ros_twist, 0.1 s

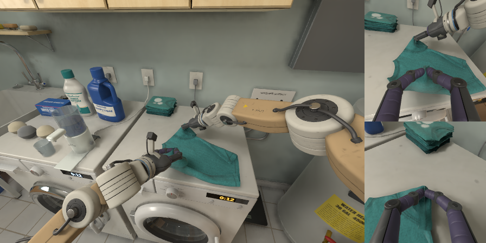R 684 -57 57, 64 39 -66, 52 -85 0, 0, tips 0 -9 145, 0 5 144. L 466 10 112, 78 -44 -45, -38 -90 21, 0, tips 0 9 144, 0 -7 144. Base. Head -3 36. Camera 113 -4 491, 81 -4 -58, -5 -100 0

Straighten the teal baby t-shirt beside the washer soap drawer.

right_twist: {linear: {x: 0.000, y: 0.000, z: 0.000}, angular: {x: 0.00, y: 0.00, z: 0.00}}
right_gripper: {position: 0.000}
right_thumb: {thumb_x: 0.000, thumb_y: 0.000, thumb_z: 0.000}
right_index: {index_x: 0.000, index_y: 0.000, index_z: 0.000}
left_twist: {linear: {x: 0.051, y: -0.019, z: -0.005}, angular: {x: -0.33, y: 0.22, z: 0.17}}
left_gripper: {position: 0.000}
left_thumb: {thumb_x: 0.000, thumb_y: 0.000, thumb_z: 0.000}
left_index: {index_x: 0.000, index_y: 0.000, index_z: 0.000}
cmd_vel: {linear: {x: 0.000, y: 0.000}, angular: {z: 0.00}}
head: {pan: 0.00, tilt: 0.00}
